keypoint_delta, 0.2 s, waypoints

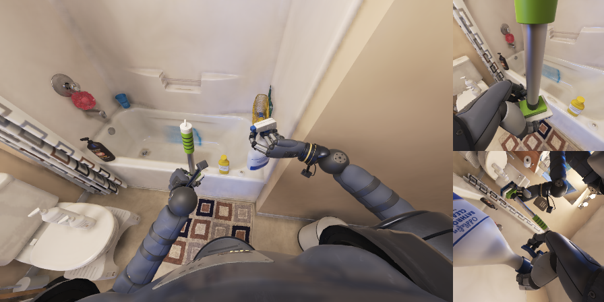R 121 383 351, -47 0 88, -88 0 -47, 57, tips 16 11 124, 24 83 125, 7 83 125, -10 43 56, -22 42 51. L -139 559 267, 26 89 37, 82 0 -58, 48, tips 15 -15 124, 21 -78 125, 3 -77 125, -13 -78 122, -28 -89 109. Base. Head -10 54. Camera 1506, 0 81 59, 100 0 0

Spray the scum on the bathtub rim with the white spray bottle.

R500515499487500493513501507t495510499i499493500m500498500r500500499l501499500 L500516499488500509512500492t502464490i499522495m501512497r501503500l500500500 B500500500
